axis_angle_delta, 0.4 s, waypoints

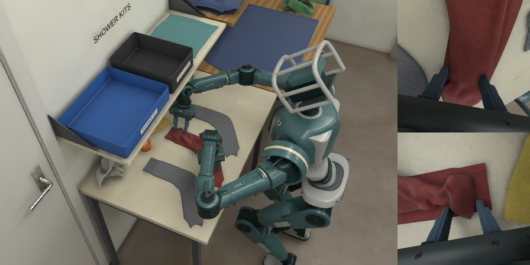R 566 43 801, -1 32 -95, 100 0 -1, 43. L 345 197 799, -1 0 -100, -83 -55 1, 54. Base. Camera -55 1169 2255, 28 -59 -76, -91 -41 -1

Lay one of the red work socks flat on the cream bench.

right position: 0.0 0.0 0.0; gripper: 3.7
left position: 0.0 0.0 0.0
base: 0.0 0.0 0.0
